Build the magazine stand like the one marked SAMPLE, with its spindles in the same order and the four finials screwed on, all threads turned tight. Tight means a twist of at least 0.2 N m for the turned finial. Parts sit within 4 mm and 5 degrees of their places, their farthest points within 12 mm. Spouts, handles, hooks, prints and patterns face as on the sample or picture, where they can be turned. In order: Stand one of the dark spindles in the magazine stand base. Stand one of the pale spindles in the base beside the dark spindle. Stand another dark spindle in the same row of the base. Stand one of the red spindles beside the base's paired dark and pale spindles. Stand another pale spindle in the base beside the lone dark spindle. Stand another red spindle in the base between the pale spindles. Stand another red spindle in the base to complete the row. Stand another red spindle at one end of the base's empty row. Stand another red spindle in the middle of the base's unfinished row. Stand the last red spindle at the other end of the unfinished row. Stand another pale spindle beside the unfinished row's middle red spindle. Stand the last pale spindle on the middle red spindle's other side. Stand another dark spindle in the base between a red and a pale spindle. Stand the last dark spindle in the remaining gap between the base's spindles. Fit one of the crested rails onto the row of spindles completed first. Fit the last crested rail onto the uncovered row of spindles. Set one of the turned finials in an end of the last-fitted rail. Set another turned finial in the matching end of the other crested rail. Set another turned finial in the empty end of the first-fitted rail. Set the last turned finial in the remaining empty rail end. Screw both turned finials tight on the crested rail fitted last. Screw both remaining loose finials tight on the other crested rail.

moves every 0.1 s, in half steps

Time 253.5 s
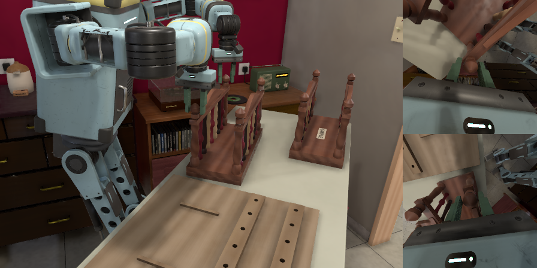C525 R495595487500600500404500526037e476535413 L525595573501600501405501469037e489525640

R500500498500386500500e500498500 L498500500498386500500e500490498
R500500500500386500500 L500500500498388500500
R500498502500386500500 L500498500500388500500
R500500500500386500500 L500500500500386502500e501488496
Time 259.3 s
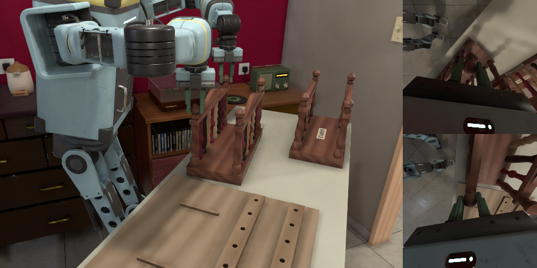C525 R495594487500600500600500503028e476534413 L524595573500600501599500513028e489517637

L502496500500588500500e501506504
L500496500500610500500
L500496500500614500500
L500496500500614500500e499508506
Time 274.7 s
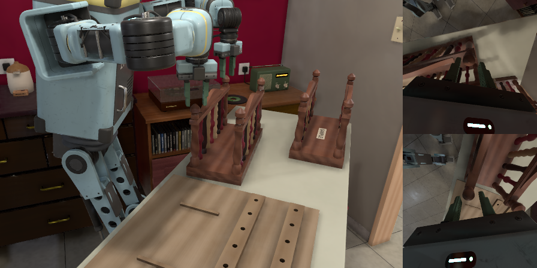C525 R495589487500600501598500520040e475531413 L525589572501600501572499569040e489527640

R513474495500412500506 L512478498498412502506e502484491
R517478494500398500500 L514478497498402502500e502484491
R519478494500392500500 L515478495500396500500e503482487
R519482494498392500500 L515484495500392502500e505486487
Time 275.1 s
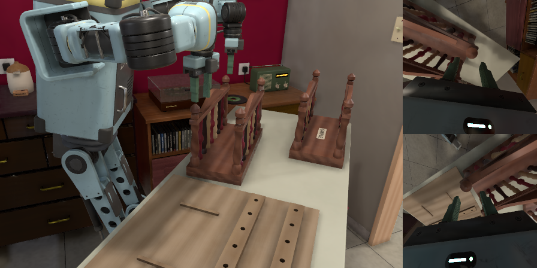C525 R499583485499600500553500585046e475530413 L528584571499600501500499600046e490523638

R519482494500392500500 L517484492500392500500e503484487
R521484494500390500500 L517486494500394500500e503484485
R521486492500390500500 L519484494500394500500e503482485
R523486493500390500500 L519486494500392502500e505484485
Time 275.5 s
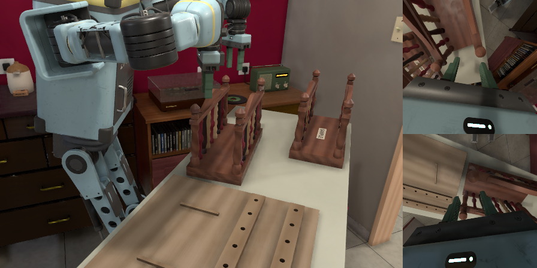C525 R503580484500600500485500599046e475530413 L532580570500600500436500577046e490520635

R523488493500392500500 L519490492500392502500e505486485
R525488493500392500500 L521488494500392500500e503484485
R525490493500390500500 L521486494500392500500e503482483
R525492491500390500500 L521490494498392500500e503484483
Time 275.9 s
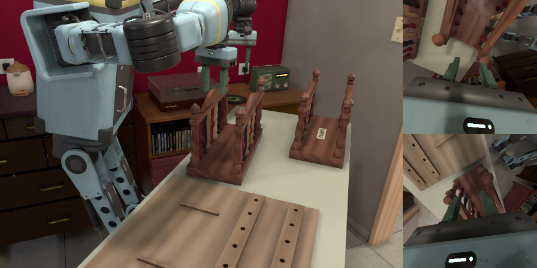C525 R509577482500600499413500550046e477531414 L537578568499600500400499498046e491516632

R525492491502390500500 L523492491500394500500e502486481
R525492493502390500500 L523492491500394500500e504484479
R525496493500392500500 L521494494500392502500e504486479
R527496490500392500500 L523494493498392502500e504486479
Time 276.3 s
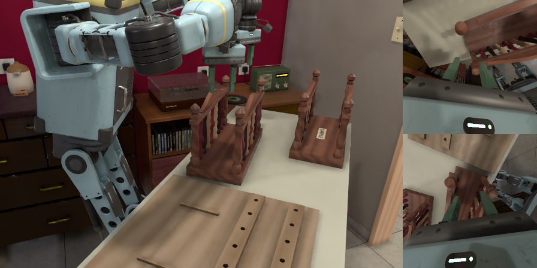C525 R514576481500600500402500482046e477532415 L541576567500600500424499435046e492513627

R527494490500392498500 L523492493500394500500e503484477
R525500493500392500500 L523496491500394500500e505486474
R525502493500396500500 L523496491500392500500e505488474
R525502493500400500500 L523496493500394500500e503488475
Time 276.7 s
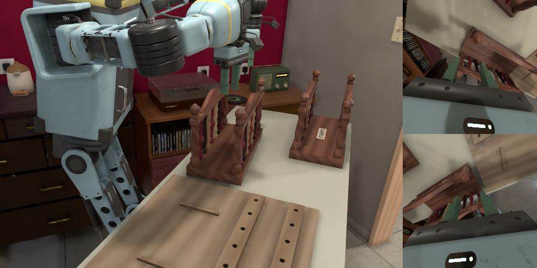C525 R520575479500600500443500418046e478533416 L546575565501600500493500400046e493510622

R523506493500402500500 L523500493500396500500e505492474
R521508494500406500500 L521502494500400500500e504490472
R521510492500408500500 L519504494500404500500e505492474
R519512492500412500500 L519504494500406500500e503494475
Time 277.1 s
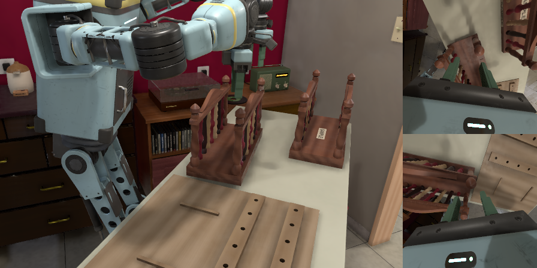C525 R525577477500600500518500402046e480535417 L551575564501600500569500428046e494508616

R517516494500418500500 L519508494500408500500e503496475
R516520497500428498500 L519508494500412500500e503496475
R513528495500438500500 L515512495498414502500e505500476
R507528496500462500500 L515510495500418500500e507510486
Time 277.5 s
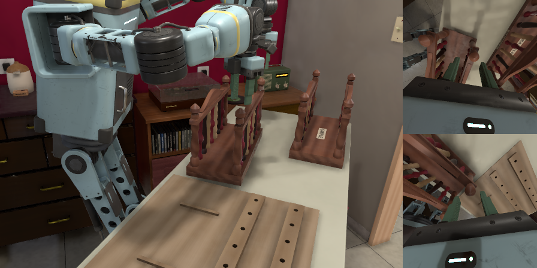C525 R528581476500600500560500420046e480537417 L554577562500600500597500477046e495508611

R504522499 L515510495500422500500e508516490
R500514500 L511522496500430500500e507516486
R500504500500500500500 L512524498500442500500
L508526498500466500500
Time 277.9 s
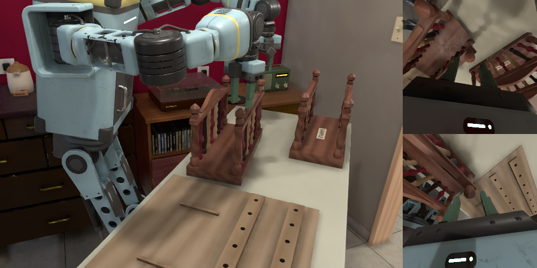C525 R528584476500600500564500424046e480538417 L557580562500600501596500528046e497511608

L502528500500486500500
L500514498
L500502500
hold
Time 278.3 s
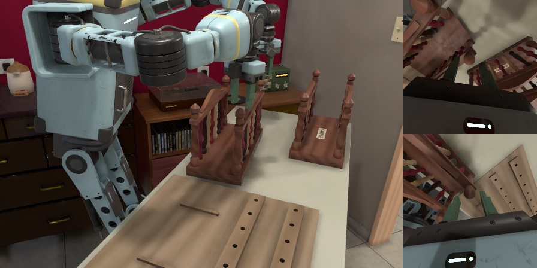C525 R528584476500600500565500424046e480539417 L557584561500600501594500534046e497512607

L500500500
R500502500
R500506500500496500500 L500502500500498500500
R500514500500494500500 L500502500500494500500
R500530500500492500500 L500506500500488500500
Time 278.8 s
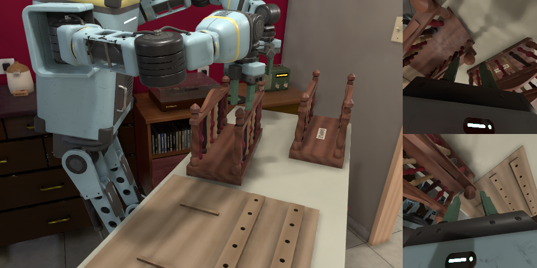C525 R528586476500600500566500425046e480539417 L557584561500600501593500536046e497512607

R500544500500490500500 L500508500500482500500
R500542500 L500514500500476500500
R500528500500498500460 L500518500500472500500
R500514500500500498460 L500528500500476500500
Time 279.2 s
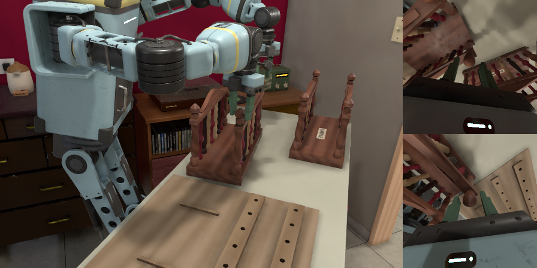C525 R528593476500600500569500428046e480543417 L557586561500600501588499548046e498513607

R500506500500500500460 L500536500500484500500
R502502500500500500500 L500532500500492500500e505510493
L502522500500498500460e503504495
L502510500500500500460
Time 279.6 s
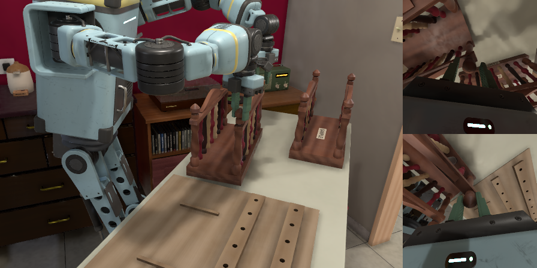C525 R528594476500600500570500428028e480543417 L557593561500600501582499557042e498515606

L500506500500500500460
L502500502500500500471
R500502500500508500500 L502500502500508500500
R500502500500546500500 L502500502500546500500
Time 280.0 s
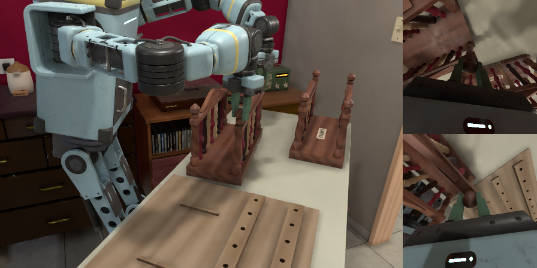C525 R528594476500600500568500427028e480543417 L557594561500600501583500555028e499516606

R502502500500588500500 L502500502500588500500
R500502500500610500500e498498498 L502500502500610500500e502512510
R500502500500614500500 L502500502500614500500
R500502500500614500500 L502500500500614500500
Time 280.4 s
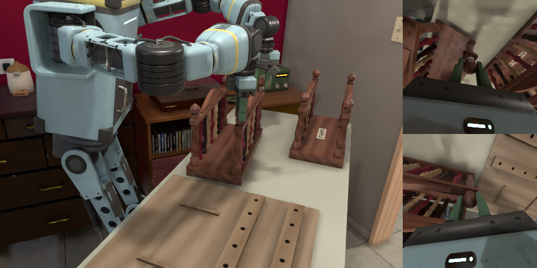C525 R528594476500600500502500400028e480543417 L557594561500600501599500486028e499519608

R500502500500614500500 L502500500500614500500e502512508
R500502500500614500500 L502500500500614500500
R500504500500614500500 L502500500500614500500
R500504502500614500500e500498500 L502500502500612500500e500512508
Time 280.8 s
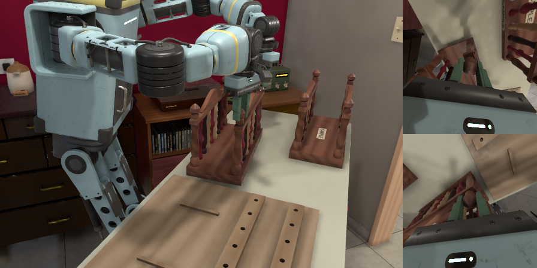C525 R528594476500600500427500432028e480544417 L557594561500600501555501417028e500523610

R500504502500614500500 L500500502500612500500
R500504502500612500500 L500500502500614500500e499508506
R500504502500614500500 L500500502500614500500
R502504502500614500500 L500500502500614500500
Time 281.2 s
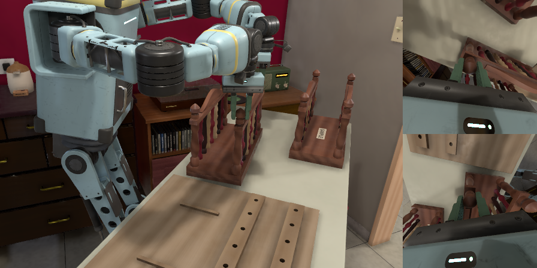C525 R528594476500600500400500498028e480544417 L557594561500600501486501401028e500525611

R502504502500614500500 L502500502500614500500e501510504
R502504502500614500500 L502502502500614500500
R502506502500614500500 L502502502502614500500
R502506502500612500500 L503502504502612500500e501506504
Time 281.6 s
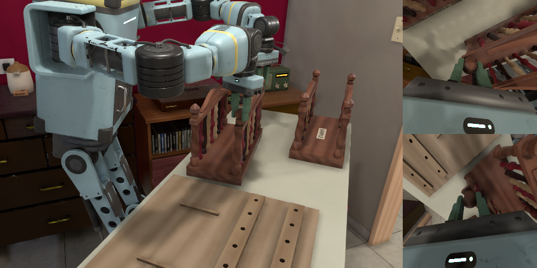C525 R528594476500600500432500573028e480545417 L557594561500600501417500444028e500528612

R502506502500614500500 L503502504500612500500
R502506502500614500500e500500500 L503502504502614500500
R502506502500614500500 L503502504502614500500
R502506500500614500500 L503502504502614500500e498504502
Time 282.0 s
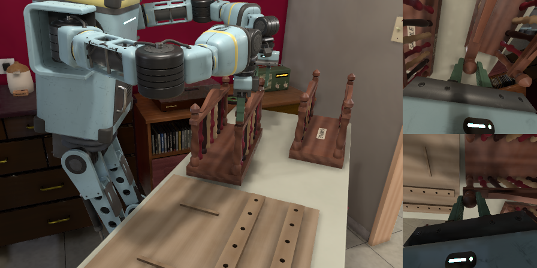C525 R528594476500600500519500598028e480545417 L557594561500600500406500534028e501530613

R502506500500614500500 L503502504500614498500
R502506500500614500500 L505502503502614498500
R502506500500614500500 L505502503502614500500e500504502
R502508500500614500500 L505502503502612500500
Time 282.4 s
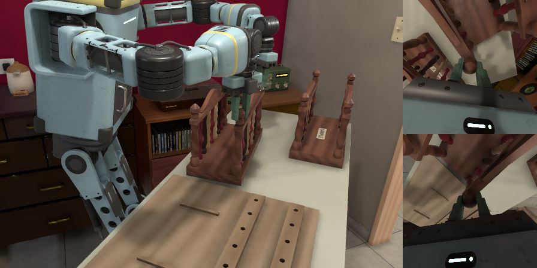C525 R528594476500600500580500560028e480546417 L557594561500600500453500588028e501531613

R502508500500614500500e500500500 L505502503502612500500
R502508500500612500500 L505502503502614500500
R502508500500606500510 L504502501502606498510e500504500
R502508500500568500509 L504502501502566498509
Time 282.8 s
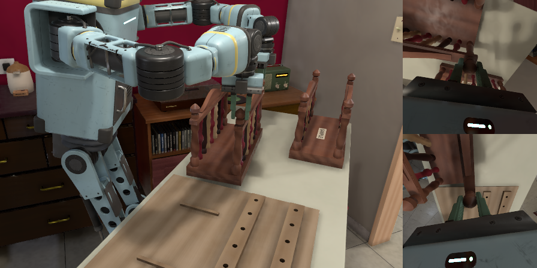C525 R528594476500600500596500473028e480546417 L557594561500600500542500591029e501532614

L504502501500526500500
hold
hold
hold
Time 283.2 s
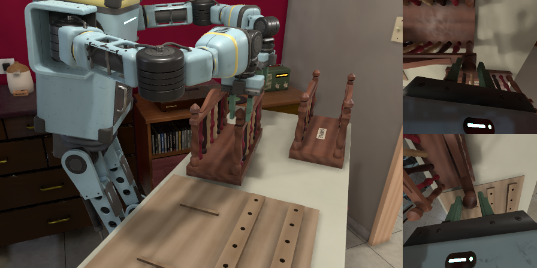C525 R528595476500600500593500462037e480547417 L557595561500600500552500585037e501533614

hold
R500498500500500500500
hold
hold
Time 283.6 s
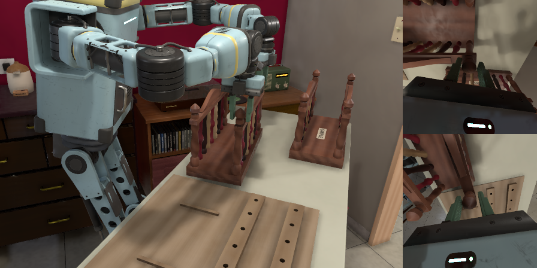C525 R528595476500600500593500462037e480546417 L557594561500600500552500585037e501533614

R500500500500454500500 L500502500500454500500
R498500500500406500500 L500502500500406500500e500492498
R498500500500388500500 L500500500500388500500
R500500500500386500500 L500498500500388500500
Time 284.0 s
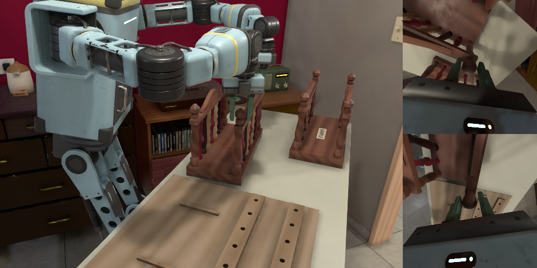C525 R528595476500600500599500515037e480546417 L557595561500600501501499600037e501531613

R502500500500386500500 L500500500500386500500e500492498
R500500500500386500500 L500502500500386500500
R500500500500386500500 L500500498498386500500e500490498
R500498500500388500500 L500500500498386500500
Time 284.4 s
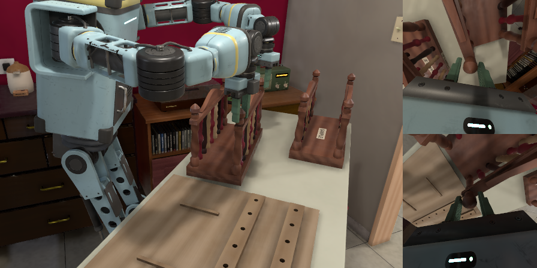C525 R528595476500600500563500578037e480546417 L557595561500600501434500575037e501530613

R500498500500388500500 L500498500500386500500
R500500500500386500500e500492500 L500500500500386500500e499490496
R500500500500386500500 L500500500500388500500
R500498500500386500500 L500500500500388500500e499488496
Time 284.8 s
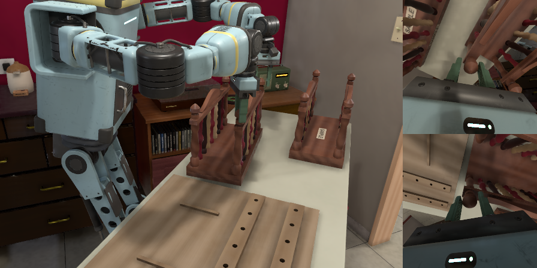C525 R528595476500600500474500597037e480545417 L558594561501600501400501490037e500528613

R500502500500386500500 L498502500498386500500
R500500500500386500500 L500500500498386500500e499488496
R500498500500388500500 L500498502500386500500
R500500500500388500500 L500498500500386500500
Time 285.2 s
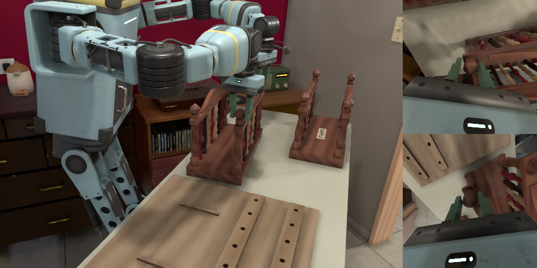C525 R528595476500600500416500554037e480544417 L557594561500600501433501426037e500526612

R500502500500386500500 L500502500498386500500e499490494
R502500500500386500500 L500500500498388500500
R500498500500386500500 L500498500500388500500
R500502500500386502500 L498502500500386500500e501488494
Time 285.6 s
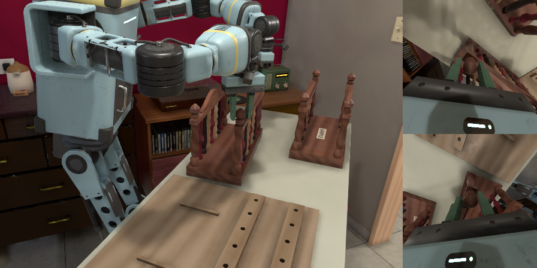C525 R528595476501600500407501465037e480544417 L557594561500600501520501402037e500524611

R500500500500386500500 L500500500500386500500
R500498500500386500500e500492498 L500498500498386500500e498484492
R500498500500386500500 L500498500498386500500
R500498500500388500500 L500498500500386500500
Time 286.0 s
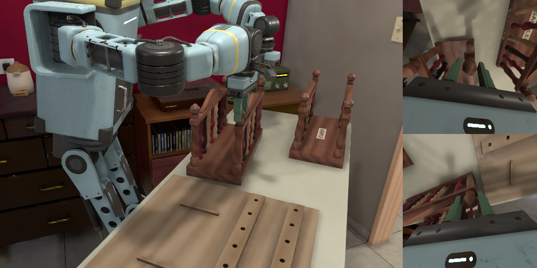C525 R528594476500600500455500411037e480543417 L557594561500600501580500441037e499521609

R500502500500386500500 L500502500500386500500e498486490
R500500500500386500500 L500500500500388500500
R500498500500388500500 L500498500500388500500
R500498500500394500463 L500500500500394500463e498484488
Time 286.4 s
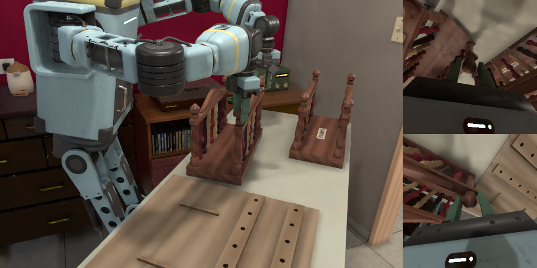C525 R528594476500600500536500407037e480544417 L557594561500600501598500520037e499518608

R500500500500432500500 L500500500500432500500
L500500500500474500500
R500500498500496500500
hold
